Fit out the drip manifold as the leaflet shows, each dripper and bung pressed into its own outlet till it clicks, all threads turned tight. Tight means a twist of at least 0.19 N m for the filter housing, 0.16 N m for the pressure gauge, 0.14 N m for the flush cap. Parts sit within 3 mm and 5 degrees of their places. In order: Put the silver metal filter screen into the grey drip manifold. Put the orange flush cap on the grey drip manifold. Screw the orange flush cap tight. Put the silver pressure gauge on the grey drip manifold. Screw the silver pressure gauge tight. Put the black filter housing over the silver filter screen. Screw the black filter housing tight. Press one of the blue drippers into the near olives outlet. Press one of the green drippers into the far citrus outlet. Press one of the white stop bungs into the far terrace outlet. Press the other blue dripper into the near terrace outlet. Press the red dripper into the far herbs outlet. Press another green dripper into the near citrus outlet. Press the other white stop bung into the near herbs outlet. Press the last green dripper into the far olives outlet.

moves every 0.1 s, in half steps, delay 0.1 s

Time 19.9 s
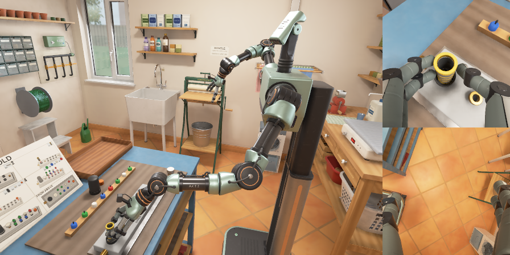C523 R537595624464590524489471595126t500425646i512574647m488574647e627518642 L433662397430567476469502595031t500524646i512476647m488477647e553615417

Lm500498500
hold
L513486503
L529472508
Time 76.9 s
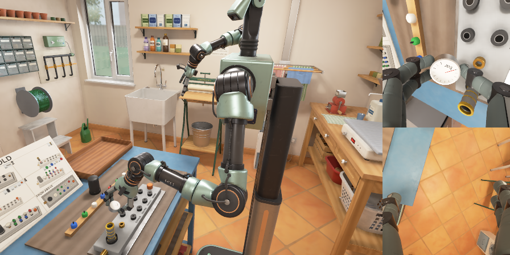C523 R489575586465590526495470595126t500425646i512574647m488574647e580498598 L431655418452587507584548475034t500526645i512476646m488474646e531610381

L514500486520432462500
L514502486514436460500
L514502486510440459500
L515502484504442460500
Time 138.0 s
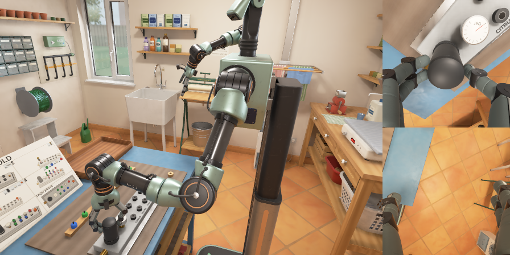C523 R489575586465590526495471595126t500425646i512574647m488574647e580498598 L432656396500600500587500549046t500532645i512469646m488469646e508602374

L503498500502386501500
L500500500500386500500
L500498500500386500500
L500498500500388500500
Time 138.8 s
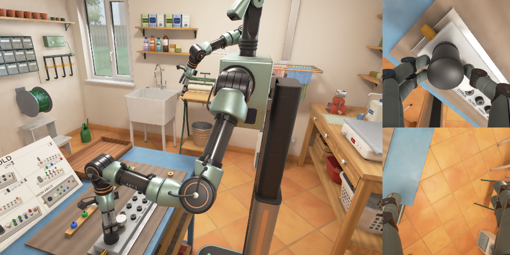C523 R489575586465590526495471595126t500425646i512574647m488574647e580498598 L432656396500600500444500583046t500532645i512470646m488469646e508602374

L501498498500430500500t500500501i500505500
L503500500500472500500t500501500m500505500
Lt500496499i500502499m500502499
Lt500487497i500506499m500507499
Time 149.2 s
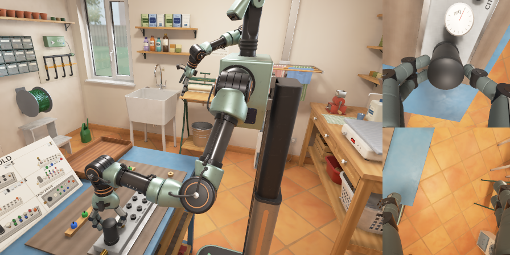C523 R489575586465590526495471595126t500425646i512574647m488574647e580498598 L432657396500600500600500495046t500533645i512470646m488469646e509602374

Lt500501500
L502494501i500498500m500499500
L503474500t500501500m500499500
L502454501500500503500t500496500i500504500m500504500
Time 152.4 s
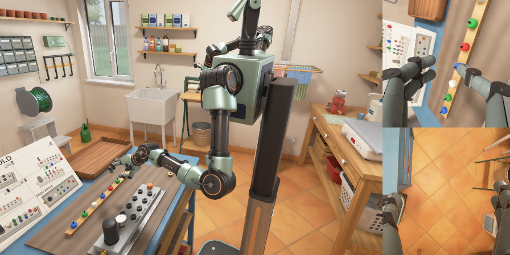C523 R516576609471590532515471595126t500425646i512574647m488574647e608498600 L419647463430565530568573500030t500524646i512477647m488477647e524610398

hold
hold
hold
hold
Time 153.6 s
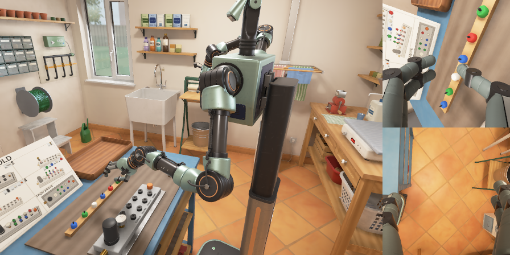C523 R516575607471590533515471594126t500425646i512574647m488574647e607498599 L415649455427564525568573509030t500524646i512477647m488477647e521608392

L446532417517456475500
L450532423516458464500
L455528432514460455500
L460524442509464451500
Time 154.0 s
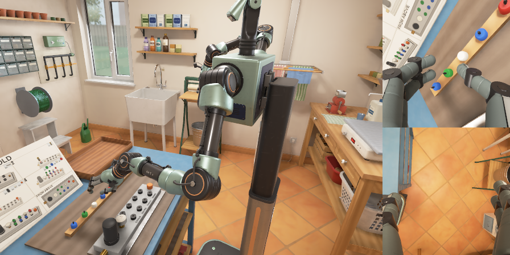C523 R516575607471590533515471594126t500425646i512574647m488574647e607498599 L404656438433574512572559537030t500524646i512477647m488477647e509603387

L463522447508468449500
L467520452505472450500
L467516455504476451500
L470516458501478454500
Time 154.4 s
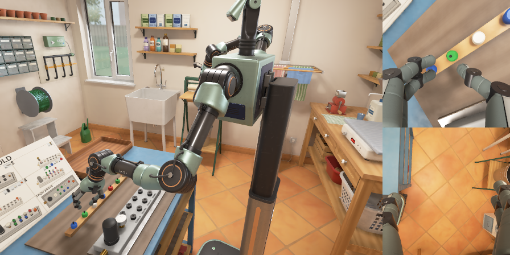C523 R516575607472590533515471594126t500425646i512574647m488574647e607498600 L396662426462593504576529558030t500524646i512477647m488477647e491600392

L472514459500480459500
L475514461498482465500
L477512465497486472500
L488506477498492483500
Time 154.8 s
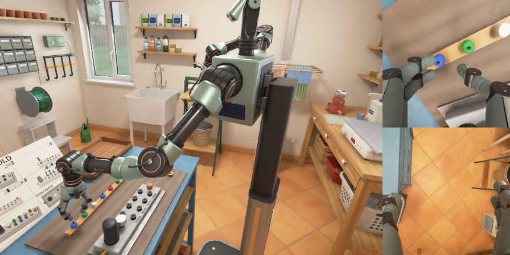C523 R516575607472590533515470594126t500425646i512574647m488574647e608498600 L390665417492600501572505569030t500524646i512477647m488477647e472595405

hold
L504500495498498499500
hold
hold
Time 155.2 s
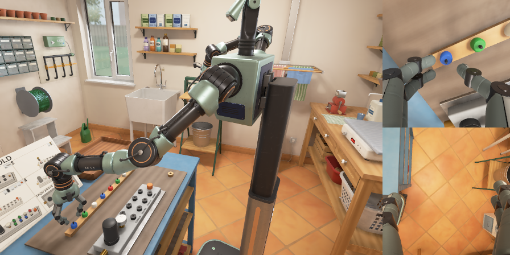C523 R515575607472590533515470594126t500425646i512574647m488574647e608498600 L388666414500600500569500572030t500524646i512477647m488477647e466590410

hold
hold
hold
hold
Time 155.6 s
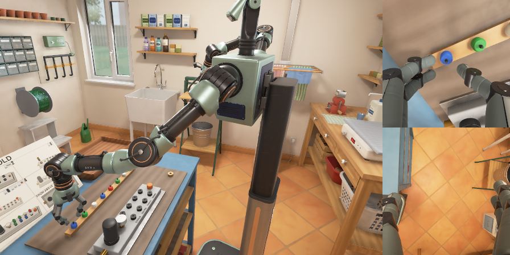C523 R516575607472590533515471594126t500425646i512574647m488574647e608498600 L388666414500600500569500572030t500524646i512477647m488477647e466590411

L503498500
hold
hold
L503500500
L504512501500502500500
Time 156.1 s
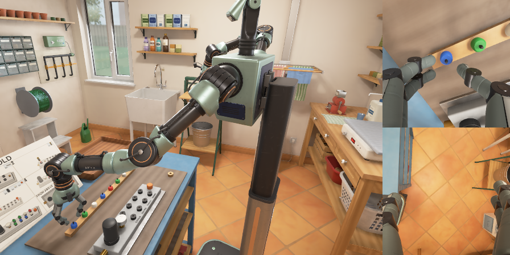C523 R516575607472590533515471594126t500425646i512574647m488574647e608498600 L388667414500600500569500572030t500524646i512477647m488477647e466590411

L504524501
L502532501
L503532500t500499500i500501500
L503524500t500496499i500504499m500503499
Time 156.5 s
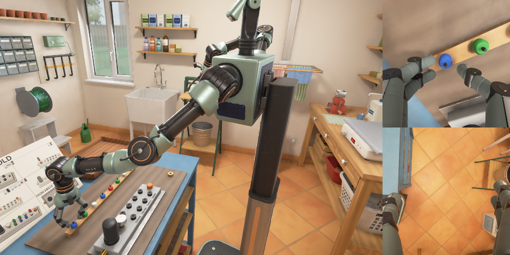C523 R516575607472590533515471594126t500425646i512574647m488574647e608498600 L388671415500600500570500572030t500524646i512477647m488477647e464590413

L503516500t500498500i500502500m500502500
L503506500t500496499i500504499m500503499
Lt500500501i500499500m500500501
Lt500501500i500499500
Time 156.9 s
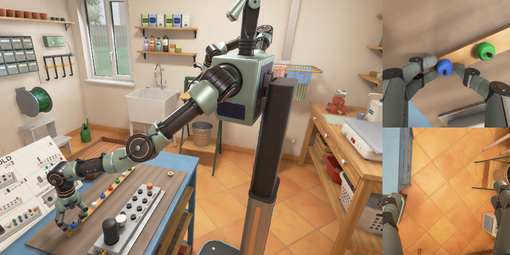C523 R516575607472590533515470594126t500425646i512574647m488574647e608498600 L388676415500600500570500572025t500521645i512480647m488479646e463589416

L501498498t500497500i500504500m500503500
Lt500495500m500505500
Lm500506500
Lt500496500i500505500m500505500
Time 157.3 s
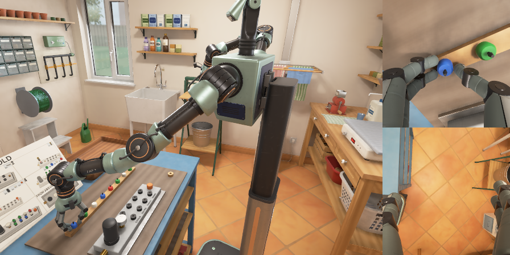C523 R516575607471590533515471594126t500425646i512574647m488574647e608498600 L388676415500600500570500572020t500519645i512482646m488481647e463589416

Lt500501500i500500501m500505500
Lt500497499i500502499m500502499
Lt500492497i500504498m500504498
Lt500489496i500506497m500506497
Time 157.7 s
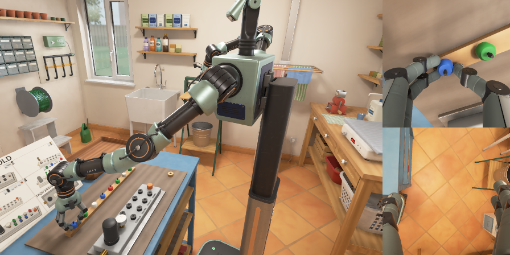C523 R516575607472590533515470594126t500425646i512574647m488574647e608498600 L388676415500600500570500572017t500518646i512484647m488485647e463589416

Lt500492497i500505498m500505498
Lm500506498
Li500506498
Lt500492497
hold
L504494498m500507498
L506478499
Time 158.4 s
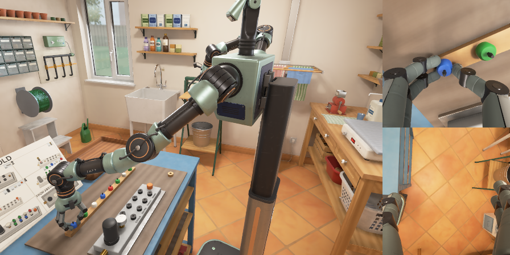C523 R516575607472590533515471594126t500425646i512574647m488574647e608498600 L388676415500600500570500572014t500516645i512484646m488485646e463589416

L510462500500500503500t500491497
L520466504501500511500
L533478507502500517500i500507498m500508497
L544484510501500521500t500490496i500508498
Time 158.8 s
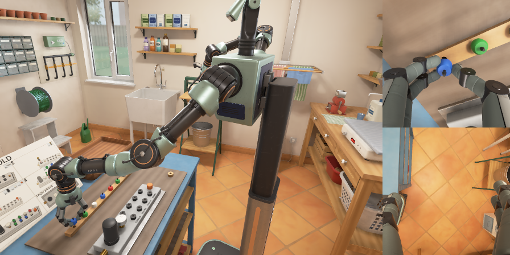C523 R515575607472590533515471594126t500425646i512574647m488574647e608498600 L390670415497600500570502572014t500516645i512484646m488485647e469593409

L550482512501500527500
L557482516502500533500
L564482519504500537500
L576480524505500538500
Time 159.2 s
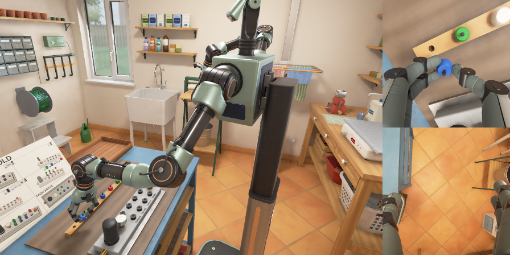C523 R516575607472590533515471594126t500425646i512574647m488574647e608498600 L399667418477597500568516572014t500515645i512485647m488485647e487598393

L592476529505500532500
L609472537504500521500
L615472540501500498500
L615474540500500472500
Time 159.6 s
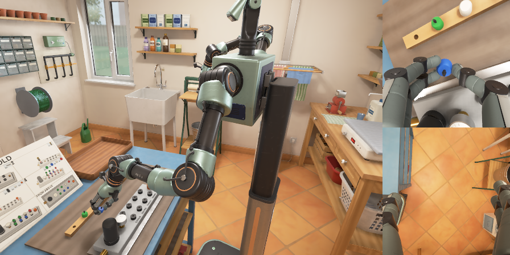C523 R516575607472590533515470594126t500425646i512574647m488574647e607498599 L417662424456590502563529572014t500515645i512485647m488485647e506594376

L602478534497500453500
L590484529497502446500
L575492525498502449500
L558496521498502462500
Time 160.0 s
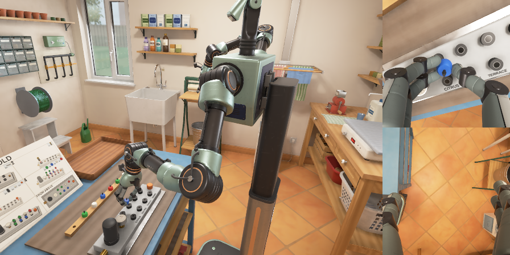C523 R516575607472590533515471594126t500425646i512574647m488574647e607498599 L440658431481598501568512572014t500515645i512485647m488485647e509594376

L540498514499500476500
hold
L508500499
hold
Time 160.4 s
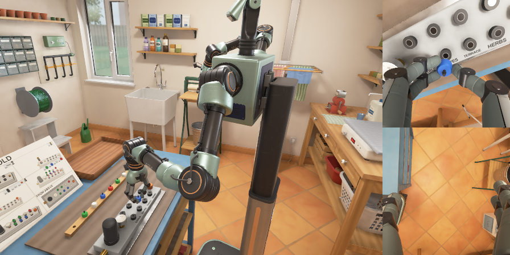C523 R516575607472590533515471594126t500425646i512574647m488574647e607498599 L449658434500600500570500572014t500515645i512485647m488485647e509599381

hold
hold
L499510502
L497522503t500480491i500515494m500517493
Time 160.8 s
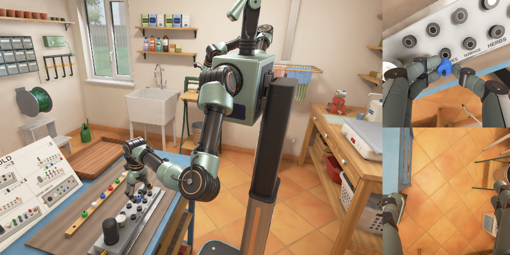C523 R516575607472590533515471594126t500425646i512574647m488574647e607498599 L450658434500600500570500572014t500515645i512485647m488485647e509599381

L500526503499500502500t500467480i500526487m500528486
L502524501t500461471i500532481m500534480
L501522498i500532482
L501522498t500462472i500533482m500535480
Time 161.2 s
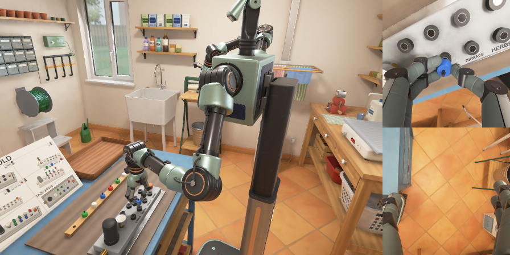C523 R516575607472590533515471594126t500425646i512574647m488574647e607498599 L449663435500600499570501572011t500513644i512486646m488485646e511602385

L501520498t500463474
L504520501m500536479
L504518501
L503520500
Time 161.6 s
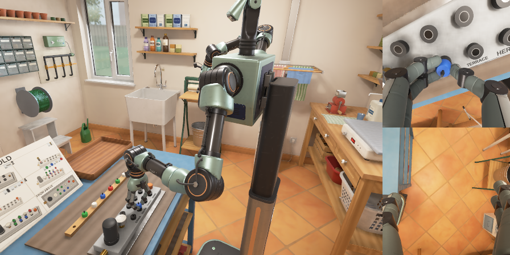C523 R516575607471590533515471594126t500425646i512574647m488574647e607498599 L449668435500600499570501572010t500513644i512485646m488485646e513604388

L504528498
L504532498t500463473m500534481
L504532498
L504530498t500464475i500532483m500533483
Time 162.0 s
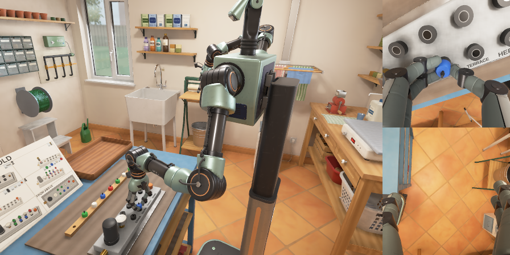C523 R517575607471590533515471594126t500425646i512574647m488574647e607498600 L450668435498600499570503572010t500512643i512485646m488485646e514605389

L503520497t500469481i500528486m500529486
L500510497t500472484i500526488m500527488
L500500497t500474485i500524489m500526489
L500492497t500475486i500523490m500524490
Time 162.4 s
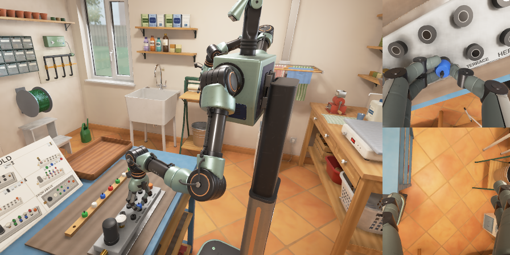C523 R516575607471590533515471594126t500425646i512574647m488574647e607498600 L450668435498600499570502572010t500512643i512485646m488484646e514605389

L501490498t500475487i500521491m500523491
Lt500477488i500520492m500521492
Lt500478489i500518492m500519492
Lt500480490i500516493m500517493
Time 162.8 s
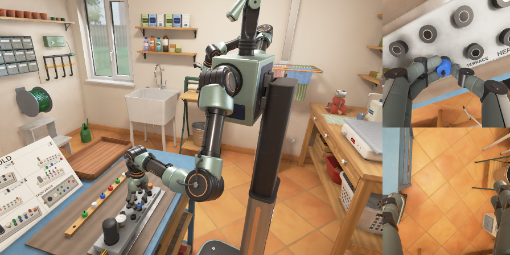C523 R515575607472590533515471594126t500425646i512574647m488574647e607498599 L449668435500600499570501572011t500514644i512485646m488485646e514605388

Lt500486494i500511496m500512496
L500496500t500495498i500504499m500504499
Lt500501500i500499500m500499500
Lt500502500i500498500m500498500
L500492500t500502500i500497500m500497500
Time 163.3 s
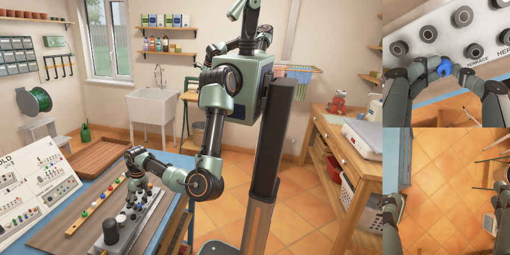C523 R516575607471590533515470594126t500425646i512574647m488574647e607498599 L449668435500600499570501572014t500515645i512484647m488484647e513604388

L498476499502500501500t500503499i500496499m500497499
L490460497501500506500t500507500i500494500m500495500
L465458495503500518500i500495500m500495500
L438466491505500532500m500497500
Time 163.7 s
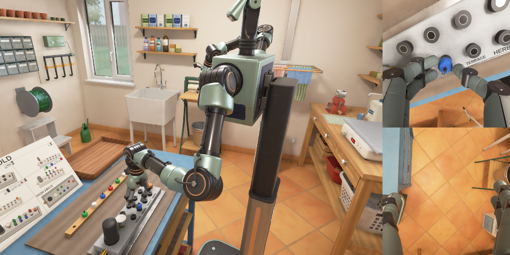C523 R516575607472590533515471594126t500425646i512574647m488574647e607498599 L448663435498600500570502572022t500519645i512480646m488480647e511602385

L413480486507498539500
L396496488507498539500
L384508488504500527500
L385514486502500507500
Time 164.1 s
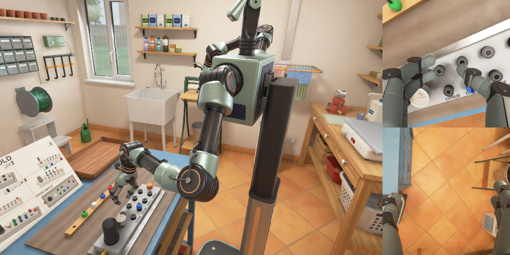C523 R516575607471590533515471594126t500425646i512574647m488574647e607498599 L430659433472596504567516573029t500524645i512477647m488477647e507598380

L386518487500498487500
L400518490496498473500
L420516494496500471500
L434514495496500471500
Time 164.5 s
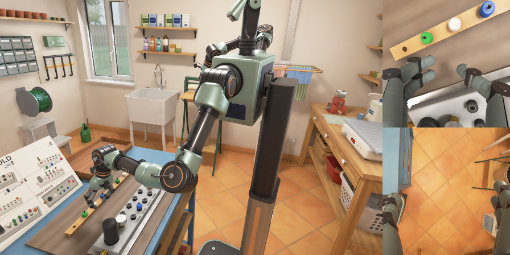C523 R516575607472590533515470594126t500425646i512574647m488574647e607498599 L406662430479598503567512573030t500524645i512477647m488477647e491602395

L447512495496500473500
L455510495496500479500
L473508496497500487500
L488504498
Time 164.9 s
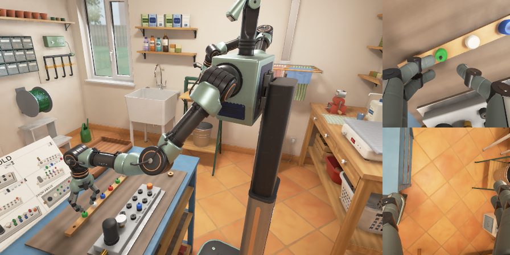C523 R515575607471590533515470594126t500425646i512574647m488574647e608498600 L394666430498600501568500573030t500524645i512477647m488477647e472597413

L500500497
hold
hold
hold
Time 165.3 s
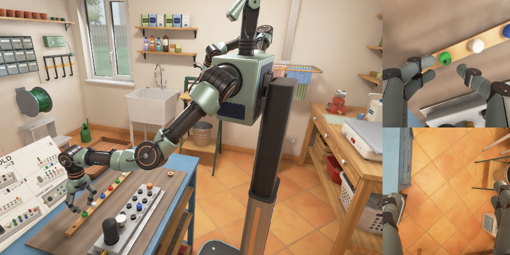C523 R516575607472590533515471594126t500425646i512574647m488574647e608498600 L392666429500600500569499573030t500524645i512477647m488477647e470595415

L503514500
L504528498499498502500
L504534498
L503534497
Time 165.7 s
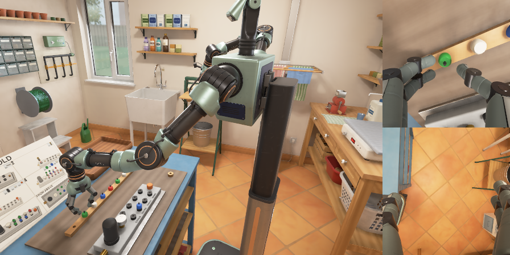C523 R516575607472590533515471594126t500425646i512574647m488574647e608498600 L392669429500600500568500573030t500524645i512477647m488477647e470596416

L501526498t500497499i500503499m500503499
L503516500t500498500i500502500m500502500
L503508500t500497499i500503499m500503499
Lt500494499i500505499m500505499
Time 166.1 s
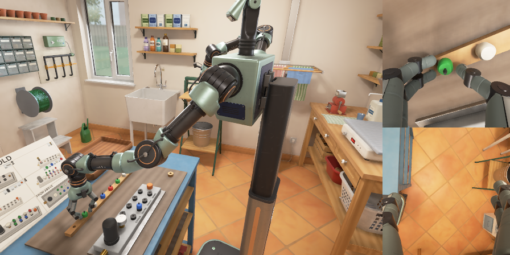C523 R516575607472590533515471594126t500425646i512574647m488574647e608498600 L393675429500600500568500573026t500522645i512478646m488479646e469596418

Lt500499500i500501500m500501500
Lt500497499i500503499m500503499
Lt500498501i500503501m500503501
hold
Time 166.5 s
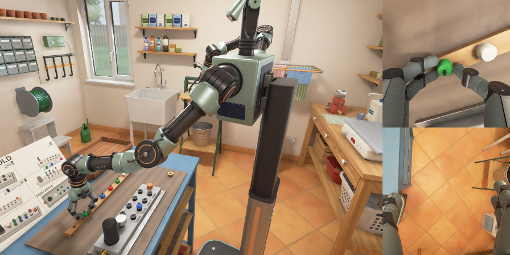C523 R516575607472590533515471594126t500425646i512574647m488574647e608498600 L393676429500600500568501573020t500519644i512481646m488481646e469596419

Li500503501m500503501
Lt500502501i500499500m500504500
Lt500500501i500501500m500501500
Lt500495499i500504499m500503499
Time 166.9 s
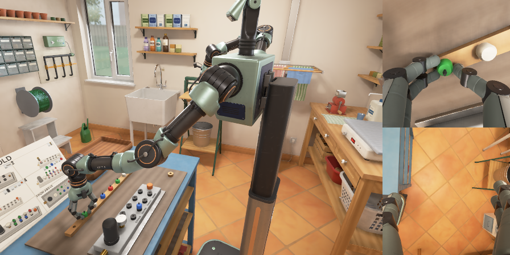C523 R516575607472590533515471594126t500425646i512574647m488574647e608498600 L393676429500600500568501573017t500518645i512483647m488484647e469596419

Lt500491497i500507498m500504498
Li500506498
Lt500492497i500507498m500505498
hold
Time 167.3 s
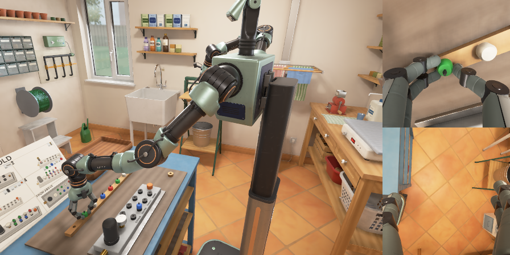C523 R516575607472590533515471594126t500425646i512574647m488574647e608498600 L393676429500600500568500573015t500516645i512484647m488485646e469596419

Lt500492497m500506499
hold
L503494500
L506478499502500501500t500491497i500507498m500506498
